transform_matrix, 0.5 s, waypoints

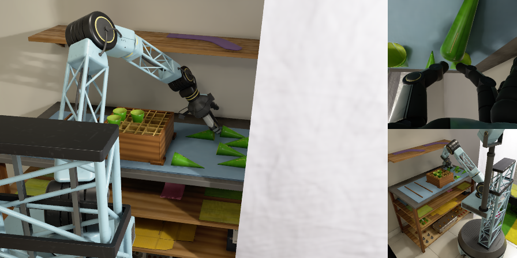R 806 -327 72, 20 -56 -80, 97 20 11, 15, tips 0 -20 176, 30 124 157, 0 18 178, -30 124 158. Base. Camera -720 -345 781, 90 7 -43, 9 -99 4
matrix: -0.102 0.973 0.205 0.806 0.803 0.202 -0.560 -0.327 -0.587 0.107 -0.803 0.072; gripper: 0.015; thumb: 0.000 -0.020 0.176; index: 0.030 0.124 0.157; middle: 0.000 0.018 0.178; ring: -0.030 0.124 0.158
base: 0.000 0.000 0.000

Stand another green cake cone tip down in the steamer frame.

matrix: -0.099 0.971 0.220 0.817 0.801 0.209 -0.561 -0.349 -0.590 0.120 -0.798 0.041; gripper: 0.016; thumb: 0.000 -0.021 0.176; index: 0.030 0.125 0.157
